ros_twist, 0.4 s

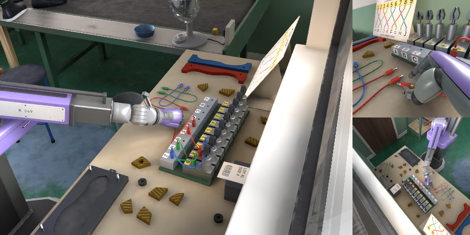R 613 457 26, -20 68 -71, 94 34 7, 9, tips 15 27 121, 15 66 123, 6 36 86, -8 31 79, -18 32 71. Base. Camera 1142 -647 962, -34 71 -61, 92 40 -4

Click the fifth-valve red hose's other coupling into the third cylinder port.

twist: {linear: {x: -0.006, y: 0.011, z: -0.043}, angular: {x: 0.00, y: 0.00, z: 0.00}}
gripper: {position: 0.004}
thumb: {thumb_x: -0.002, thumb_y: 0.011, thumb_z: 0.001}
index: {index_x: 0.001, index_y: -0.006, index_z: -0.001}
middle: {middle_x: 0.000, middle_y: 0.000, middle_z: 0.000}
ring: {ring_x: 0.000, ring_y: 0.000, ring_z: 0.000}
little: {little_x: 0.000, little_y: 0.000, little_z: 0.000}
cmd_vel: {linear: {x: 0.000, y: 0.000}, angular: {z: 0.000}}
